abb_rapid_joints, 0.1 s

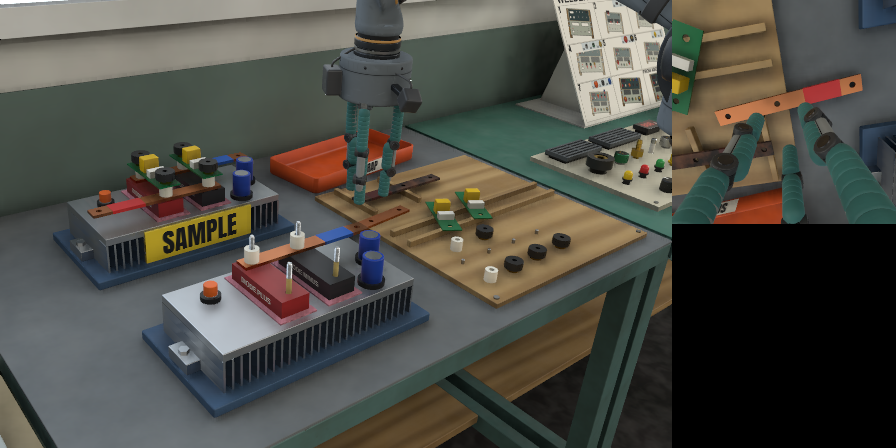R joints 48 42 58 71 -15 59 -50, 163 -581 64, 1 1 -100, 84 55 1, 42. Torso joints 803. Camera 829 139 494, -58 -68 -45, -78 63 6
MoveAbsJ [48.3,42.4,58.3,71.3,-15.2,59.3,-50.2], vmax, fine, tool0;
g_MoveTo 41.7;
Set_torso [802.5];

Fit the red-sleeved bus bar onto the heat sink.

MoveAbsJ [42.9,44.8,57.2,75.6,-14.0,55.6,-48.0], vmax, fine, tool0;
